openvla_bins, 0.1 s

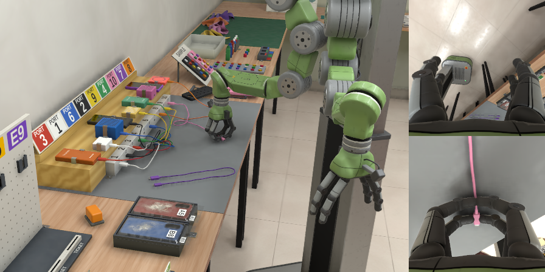R 61 11 2174, -2 91 40, 85 -19 49, 0, tips 18 -6 130, 18 4 130, -18 11 130, -18 -13 130. L 321 163 1225, -3 91 41, -93 13 -36, 126, tips 18 74 147, 18 -74 147, -18 -74 147, -18 74 147. Base. Camera 893, 3 -91 -41

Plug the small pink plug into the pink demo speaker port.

129 123 126 128 128 128 0 128 128 128 128 128 128 128 128 128 128 128 128 128 128 128 128 128 128 255 128 128 128 128 128 128 128 128 128 128 128 128 128 128 128
